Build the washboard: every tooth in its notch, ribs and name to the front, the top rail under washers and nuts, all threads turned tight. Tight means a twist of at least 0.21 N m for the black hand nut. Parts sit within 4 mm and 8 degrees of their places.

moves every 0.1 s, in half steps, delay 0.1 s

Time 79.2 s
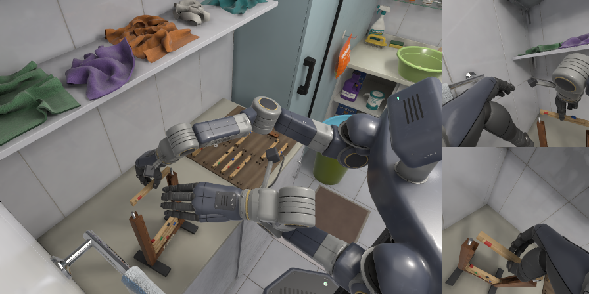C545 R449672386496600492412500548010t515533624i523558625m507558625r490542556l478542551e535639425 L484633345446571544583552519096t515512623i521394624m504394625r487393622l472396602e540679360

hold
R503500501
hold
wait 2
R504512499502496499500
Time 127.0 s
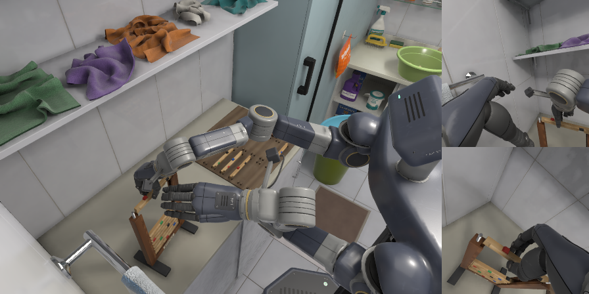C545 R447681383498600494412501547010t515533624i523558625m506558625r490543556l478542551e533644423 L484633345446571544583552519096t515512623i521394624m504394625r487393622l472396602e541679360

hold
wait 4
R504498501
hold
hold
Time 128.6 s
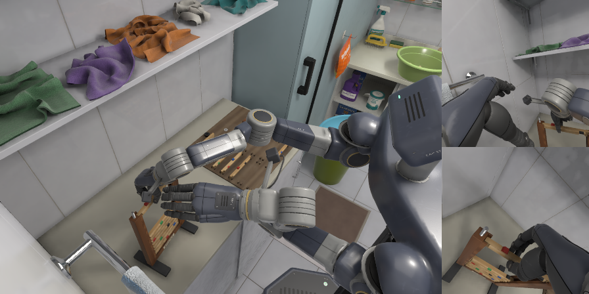C545 R447688382501600500412501547010t515533624i523558625m506558625r490543556l478542551e532646419 L484633345446571544583552519096t515512623i521394624m504394625r487393622l472396602e541679360

R503584501e498540507
R502592499
R504588499
R504578499
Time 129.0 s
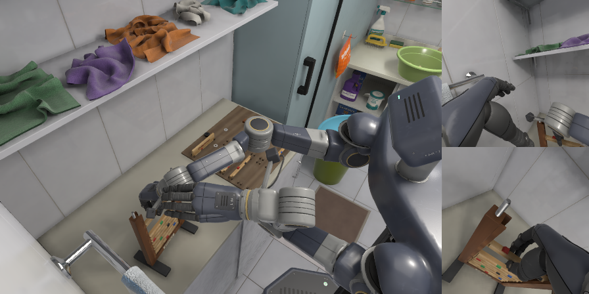C545 R447708382501600500412501547010t515533624i523558625m506558625r490543556l478542551e532654420 L484633345446571544583552519096t515512623i521394624m504394625r487393622l472396602e541679360

R503556501t500512497
R502534499
R502514499501500502500
hold
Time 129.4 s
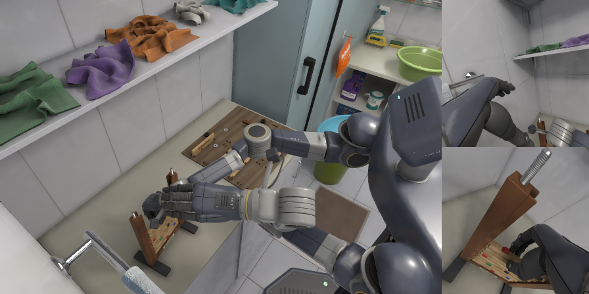C545 R447719382501600500412501547010t515533625i523558625m506558625r490543556l478542551e532661420 L484633345446571544583552519096t515512623i521394624m504394625r487393622l472396602e540679360

hold
Rt500509497i500496499m500496498
R504498501t500503499i500499499m500499499
R504496501t500499500i500501500m500501500
R502492499t500498500i500502500m500502500
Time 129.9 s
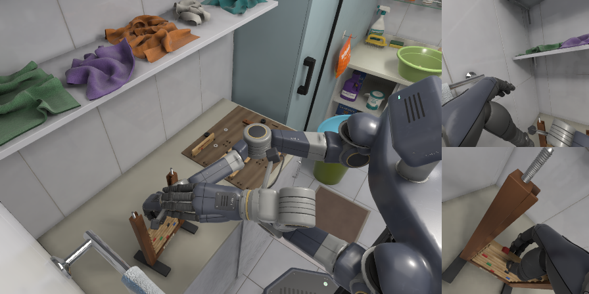C545 R447719382501600500412500547011t515532625i523559625m507559625r490543556l478542551e532661420 L484633345446571544583552519096t515512623i521394624m504394625r487393622l472396602e541679360

R502472499t500497500i500503500m500503500
R508454497t500496500i500504500m500504500e498472501
R523458492t500489500i500512500m500512500r500498503l501498502
R543472484i500511500m500512500r500497504l500499503
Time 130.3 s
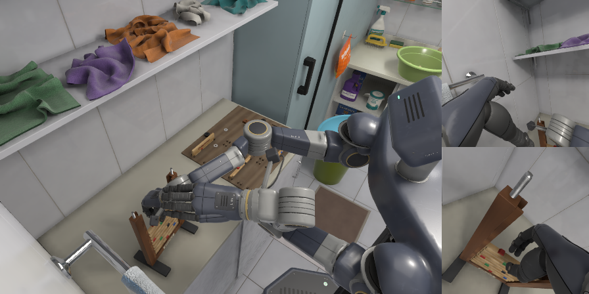C545 R447714382501600500412500547017t515529625i523562625m507562625r490543556l478542551e532658421 L484633345446571544583552519096t515512623i521394624m504394625r487393622l472396602e540679360

R566486478r500498506l500499504
R582496479t500498500l500499503
R580508503i500501500l501497504e513502548
R570518534499502498500r500500502l501499504e520504561
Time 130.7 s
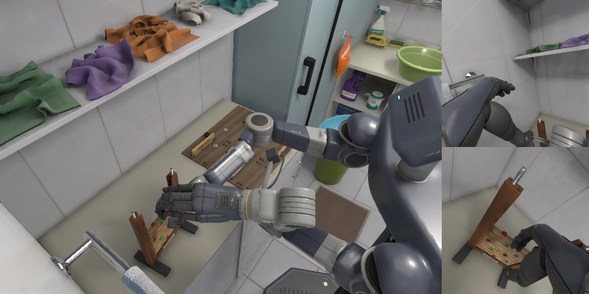C545 R460710378500600501412500547038t515520625i523572625m507573625r490540562l478540555e533656428 L484633345446571544583552519096t515512623i521394624m504394625r487393622l472396602e540679360

R560530565499504498500r500500502l501499503e529508573
R554536583499504498500r500500502e538514580
R550536590500504500500r500500502l500500501e547520583
R550534590500504500500e552520579
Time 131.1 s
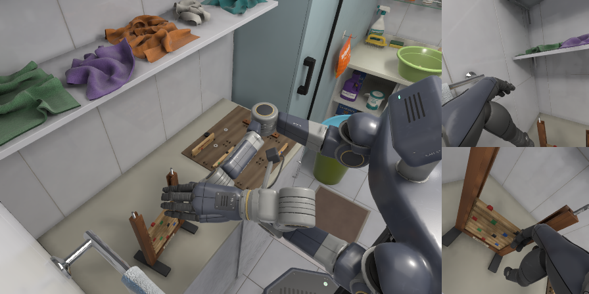C545 R475717393500600500413500549038t515520625i523573625m507574625r490540565l479539559e540657444 L484633345446571544583552519096t515512623i521394624m504394625r487393622l472396602e541679360

R550536590500504500500e557516573
R547534589500504500500e561512569
R546532590501504497500e566510565
R544532592501504497500e571514559
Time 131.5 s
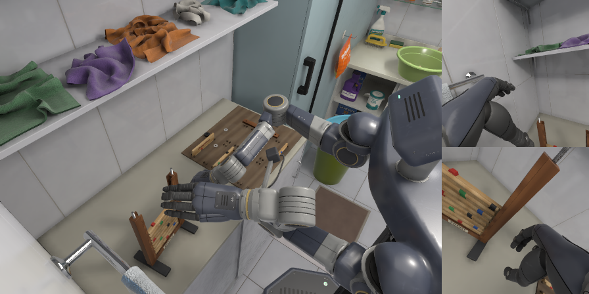C545 R484724411500600500414500551038t515520625i523573625m507574625r490540566l478539560e553661461 L484633346446571544583552519096t515512623i521394624m504394625r487393622l472396602e541679360

R541532594500504500500e572510552
R541532594500504500500e575504547
R541530594500504500500e576508540
R539528594501504502500e576506534
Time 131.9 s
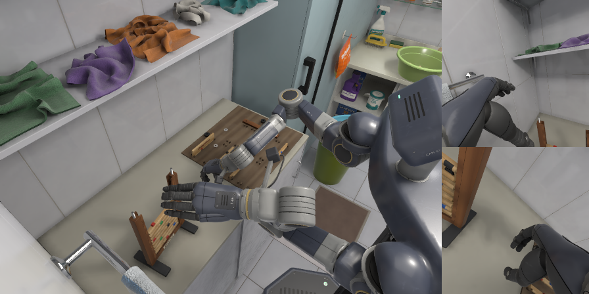C545 R494732435500600500416500554038t515520625i523573625m507574625r490540566l478539560e569663473 L484633346446571544583552519096t515512623i521394624m504394625r487393622l472396602e541679360

R541530594500504500500e577502529
R541530594500506500500e575502524
R539530594e570506517
R538530593500504500500e564502513
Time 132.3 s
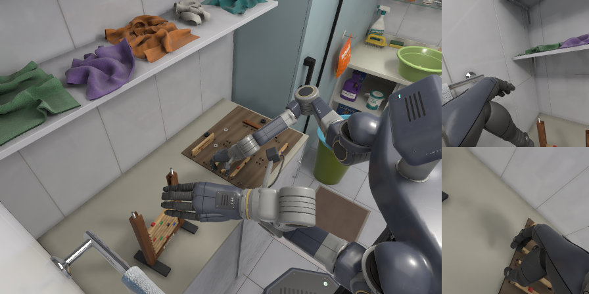C545 R503739456500600500418500557038t515520625i523573625m507574625r490540566l478539560e587664480 L484633346446571544583552519096t515512623i521394624m504394625r487393622l472396602e541679360

R539530594500504500500e563502509
R541528594503504501500e555500505
R540528592503504501500
R536528587500504500500
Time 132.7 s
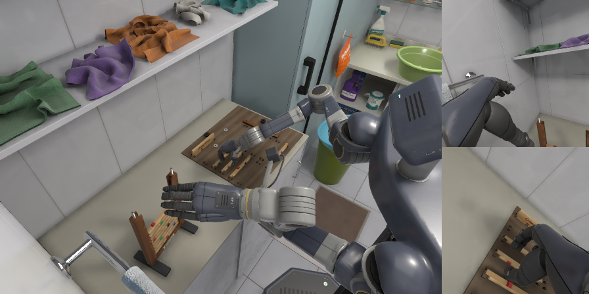C545 R511746477500600500420500559038t515520625i523573625m507574625r490540566l478539560e601664482 L484633346446571544583552519096t515512623i521394624m504394625r487393622l472396602e541679360

R528530564500504500500
R520528542
R509518520e502506499
Re494498500
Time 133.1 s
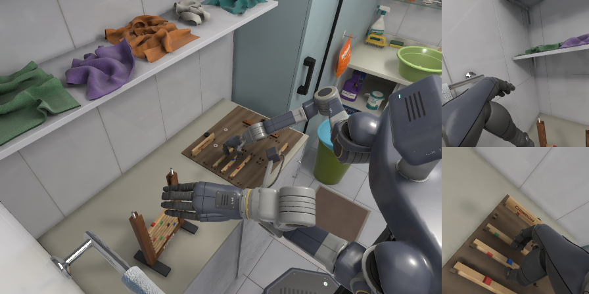C545 R516753491500600500421500561038t515520625i523573625m507574625r490540566l478539560e608666482 L484633346446571544583552519096t515512623i521394624m504394625r487393622l472396602e540679360

hold
hold
hold
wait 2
R501498496
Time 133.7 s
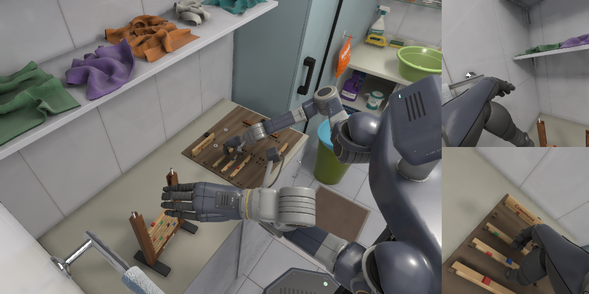C545 R516753491500600500421500561038t515520625i523573625m507574625r490540566l478539560e607666482 L484633346446571544583552519096t515512623i521394624m504394625r487393622l472396602e541679360

hold
hold
hold
Re508518497
R501498497e520550491
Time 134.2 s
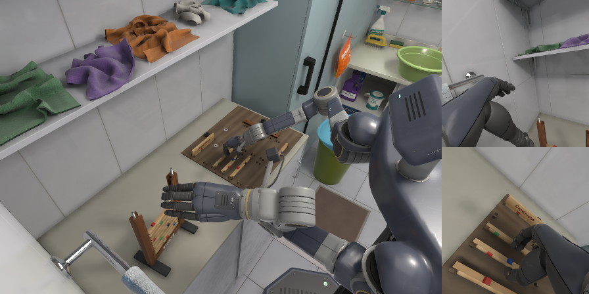C545 R516753490500600500421500561038t515520625i523573625m507574625r490540566l478539560e607666482 L484633346446571544583552519096t515512623i521394624m504394625r487393622l472396602e541679360

R501498497e530574483
Re527582475
Re523582470
Re517582464
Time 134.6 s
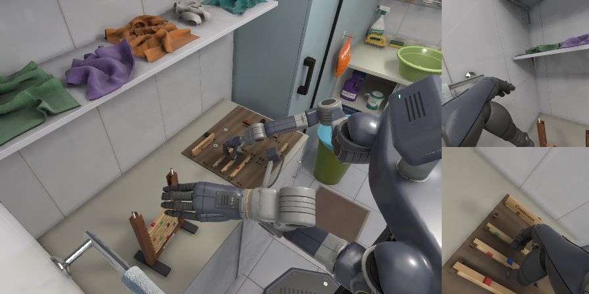C545 R516753490500600500421500561038t515520625i523573625m507574625r490540566l478539560e613680479 L484633346446571544583552519096t515512623i521394624m504394625r487393622l472396602e540679360

R501498497e510582458
Re502578454
Re497574450
Re492570448
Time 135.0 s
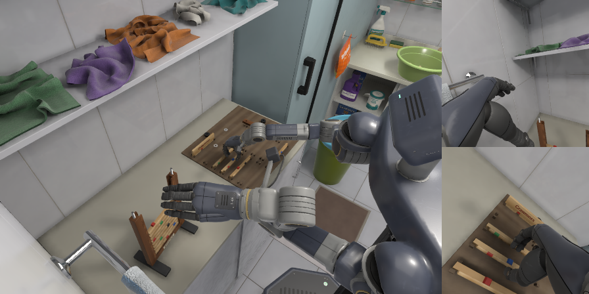C545 R516753490500600500421500561038t515520625i523573625m507574625r490540566l478539560e616697470 L484633346446571544583552519096t515512623i521394624m504394625r487393622l472396602e540679360

Re485564446
Re479560444
Re475554443
R501498497e471546445
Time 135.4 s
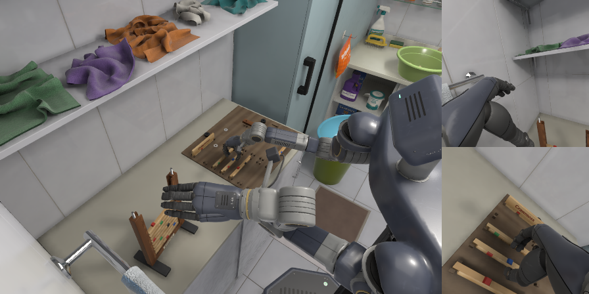C545 R516753490500600500421500561038t515520625i523573625m507574625r490540566l478539560e614712458 L484633346446571544583552519096t515512623i521394624m504394625r487393622l472396602e541679360

Re468540448
Re467534450
Re469528456
hold
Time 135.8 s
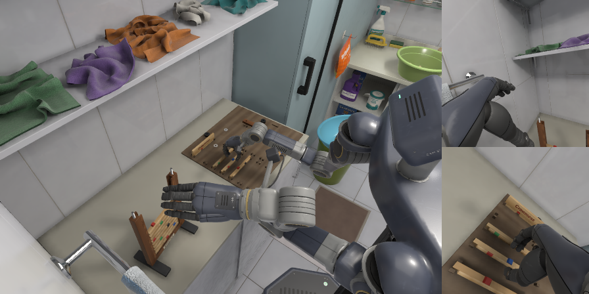C545 R516753490500600500421500561038t515520625i523573625m507574625r490540566l478539560e607721446 L484633346446571544583552519096t515512623i521394624m504394625r487393622l472396602e541679360

Re490504491
hold
hold
R502500499t500502500m500499500
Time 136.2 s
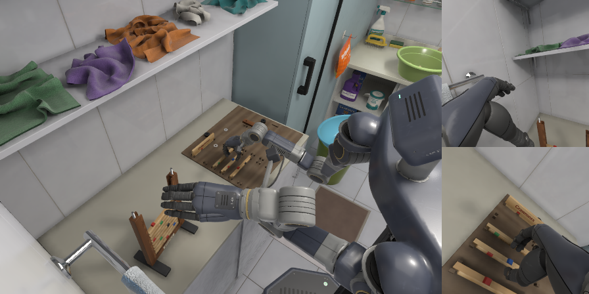C545 R516753490500600500421500561038t515520625i523573625m507574625r490540566l478539560e605723442 L484633346446571544583552519096t515512623i521394624m504394625r487393622l472396602e541679360

R501512497t500506500i500496501m500495500
R501526497t500506500
R501530497t500506500i500495500m500495500
R501526497t500505500i500493500m500495500
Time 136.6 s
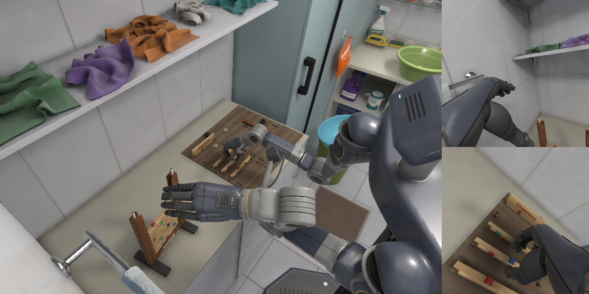C545 R516756490500600500421500561030t515525625i523570626m507570625r490540566l478539560e605724441 L484633346446571544583552519096t515512623i521394624m504394625r487393622l472396602e541679360

R501520497t500505500i500493500m500495500
R501514497t500505500i500494500m500495500
Rt500505500i500493500m500495500
Rt500505500i500493500m500495500
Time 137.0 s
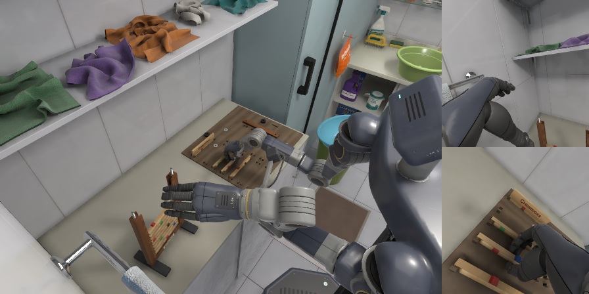C545 R516761490500600500421500561018t515531625i523562626m507564625r490540566l478539560e605725439 L484633346446571544583552519096t515512623i521394624m504394625r487393622l472396602e541679360

Rt500501500i500493500m500495500
Ri500498499m500495500
Rm500494500
Rt500505499i500496499m500499500
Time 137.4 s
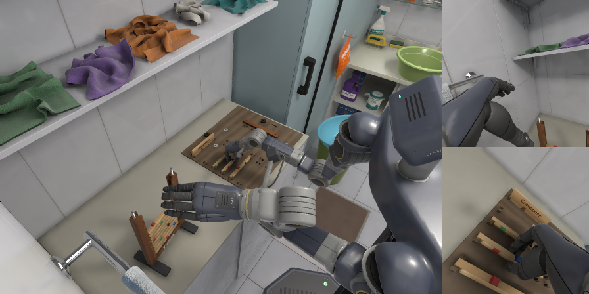C545 R516761490500600500421500561012t515531625i524558627m507558626r490540566l478539560e605725439 L484633346446571544583552519096t515512623i521394624m504394625r487393622l472396602e541679360

Rt500509497i499493498m499498498l501500499
Rt501514496i499491498m499496497r500500497l501500498
Rt501516495i498491497m499494497l501500497
Rt501515496r500500497
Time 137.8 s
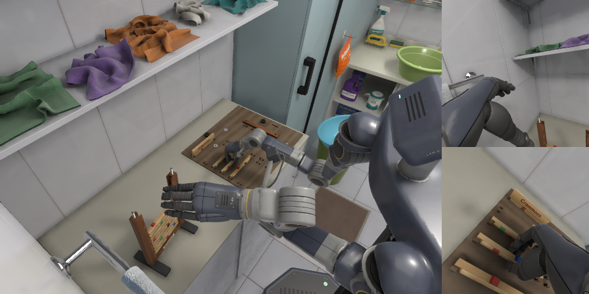C545 R516761490500600500421500561011t515532625i524557626m506558626r490540566l479539559e605725439 L484633346446571544583552519096t515512623i521394624m504394625r487393622l472396602e541679360

Rr500500497l501501497
hold
Rr500500497l500500498
R501492497r500501497l500500498
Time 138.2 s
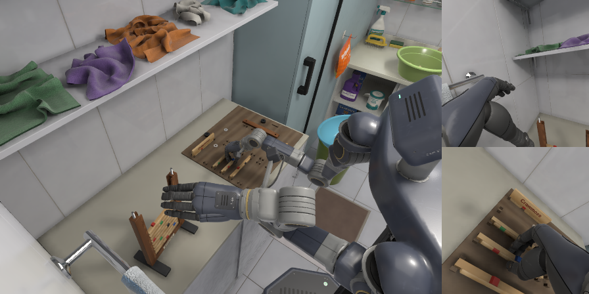C545 R516761490500600500421500561010t515532625i524557626m506557625r490540561l479540555e605725439 L484633346446571544583552519096t515512623i521394624m504394625r487393622l472396602e541679360

R499474496
R495452493r500501497l500501498
R482432481498498501500
R469418467498496501500
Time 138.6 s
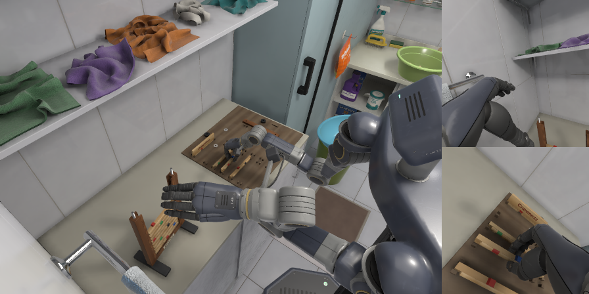C545 R515754489500600500421500561010t514532625i524557626m506557625r490541558l479540553e605724440 L484633346446571544583552519096t515512623i521394624m504394625r487393622l472396602e541679360

R458414460498496501500r500501499l500501499e468472546
R452416456498496501500
R451416452498496501500
R452416451498496501500r499501499l500501499
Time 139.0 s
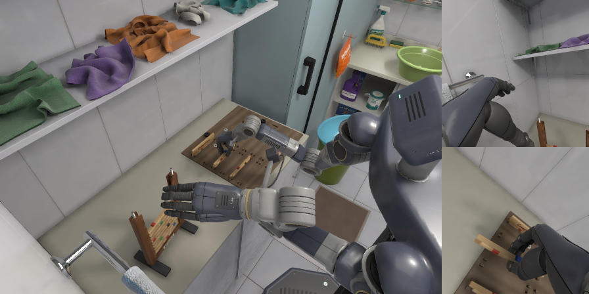C545 R505736480499600499419500558010t514532625i524557626m506557625r490542556l478541551e598719449 L484633346446571544583552519096t515512623i521394624m504394625r487393622l472396602e541679360

R455418448499496503500
R455418448497496503500
R457418447496496501500e440450528
R459416447498496501500e439446525
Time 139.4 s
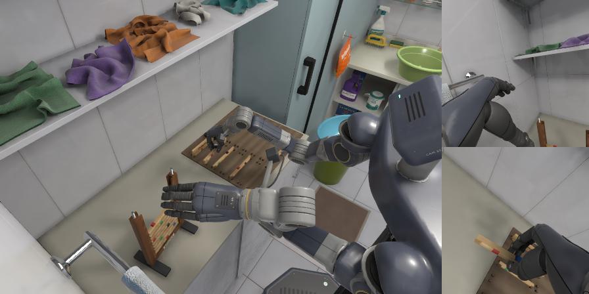C545 R496720471498600497417500556010t514532625i524557626m506557625r490543556l478542551e585711455 L484633346446571544583552519096t515512623i521394624m504394625r487393622l472396602e541679360

R462418444498494501500e435448515
R463418441e434448507
R465418440499496503500e434446501
R469418439497496503500e437444496
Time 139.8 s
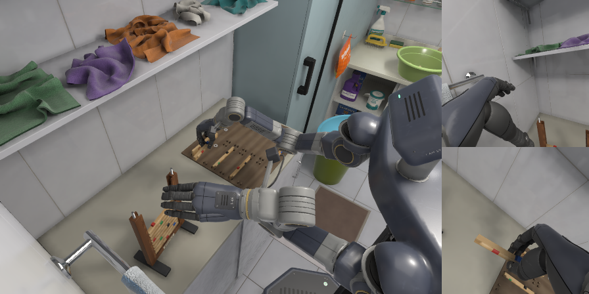C545 R487703459498600496416500554010t514532625i524557626m506557625r490543556l478542551e571699459 L484633346446571544583552519096t515512623i521394624m504394625r487393622l472396602e541679360

R471420438496496501500
R474426441498496501500
R480440452501496502500
R486456462
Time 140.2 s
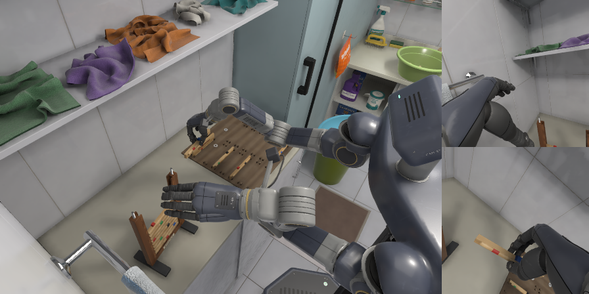C545 R479684445497600494414500551010t514532625i524557626m506557625r490543556l478542551e558687457 L484633346446571544583552519096t515512623i521394624m504394625r487393622l472396602e541679360

R488462466498498501500
R486460461
R477452442499496503500
R468450424499496503500
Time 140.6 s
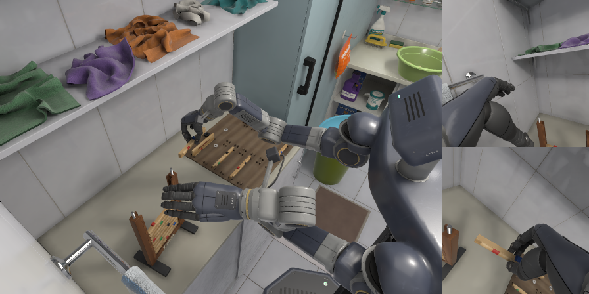C545 R475675436496600493413500549010t514532625i524557626m506557625r490543556l478542551e551680454 L484633346446571544583552519096t515512623i521394624m504394625r487393622l472396602e541679360

R460460413e453450453
R456472408
R455484406
R453494406
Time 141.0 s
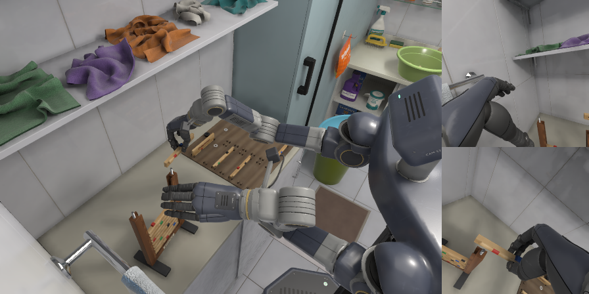C545 R466667417496600492412500548010t514532625i524557626m506557625r490543556l478542551e541669444 L484633345446571544583552519096t515512623i521394624m504394625r487393622l472396602e541679360

R451496407
R453498406
R454502410t503514496i498491497r500501500
R459508417
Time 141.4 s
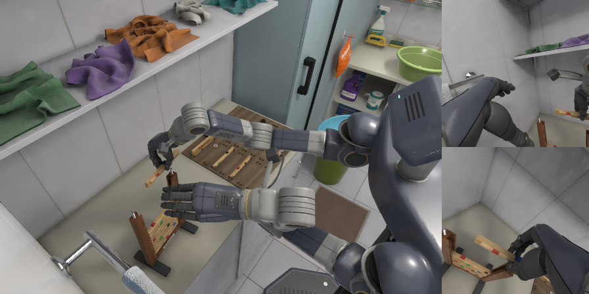C545 R455667397496600492412500548010t514532625i524557626m506557625r490543556l478542551e533663427 L484633345446571544583552519096t515512623i521394624m504394625r487393622l472396602e541679360

R472518440e491484452
R486528467
R496520489
hold
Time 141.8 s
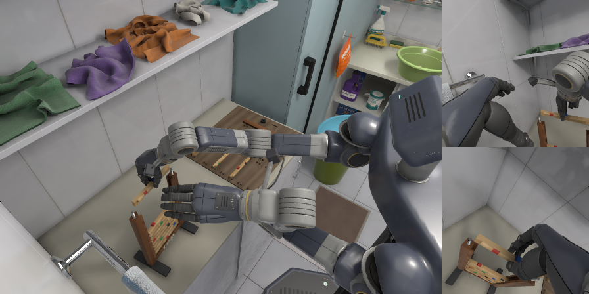C545 R449671386496600493412500548010t515532625i524557626m506557625r490543556l478542551e531659416 L484633345446571544583552519096t515512623i521394624m504394625r487393622l472396602e541679360

hold
hold
R502498499
hold
R502506499498500501500
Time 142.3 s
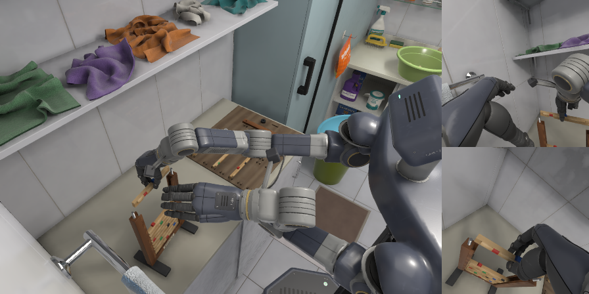C545 R449672386495600492412500548010t515532625i524557626m506557625r490543556l478542551e531660416 L484633345446571544583552519096t515512623i521394624m504394625r487393622l472396602e541679360

R503520501496502501500
R501528504496504501500
R501528502
R502524499
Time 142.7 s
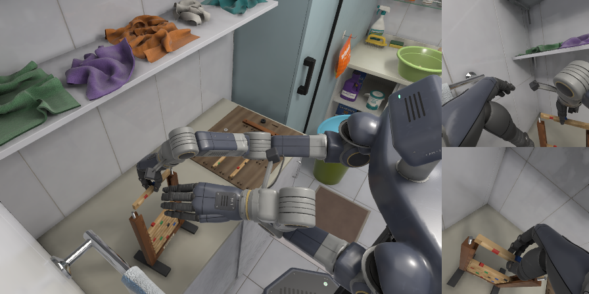C545 R448676386495599490413500549010t515532625i524557626m506557625r490543556l478542551e531663417 L484633345446571544583552519096t515512623i521394624m504394625r487393622l472396602e541679360

R504518499
R504514501
R505510502
R503506503
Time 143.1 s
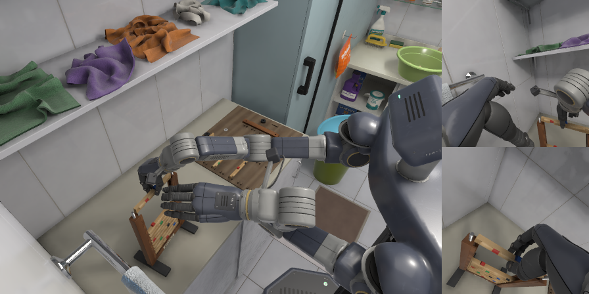C545 R449681386495599490413500550010t515532625i524557626m506557625r490543556l478542551e532667418 L484633345446571544583552519096t515512623i521394624m504394625r487393622l472396602e541679360

hold
hold
R504498499
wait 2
R502504499504500499500
R502508499506500498500
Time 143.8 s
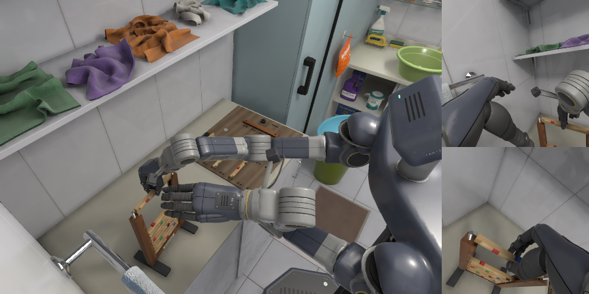C545 R449682386495599490413500550010t515532625i524557626m506557625r490543556l478542551e532667418 L484633345446571544583552519096t515512623i521394624m504394625r487393622l472396602e541679360

R503508497508500497500
R503514497507500495500
R501522496507500495500
R501536497506500498500
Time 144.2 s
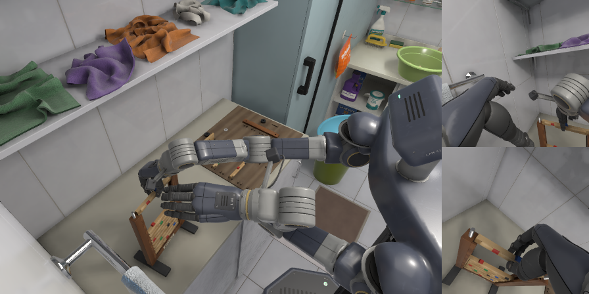C545 R449684386497600495413500550010t515532625i524557626m506557625r490543556l478542551e532667417 L484633345446571544583552519096t515512623i521394624m504394625r487393622l472396602e541679360

R502552499
R503566501
R502578499e510540509
R502578499
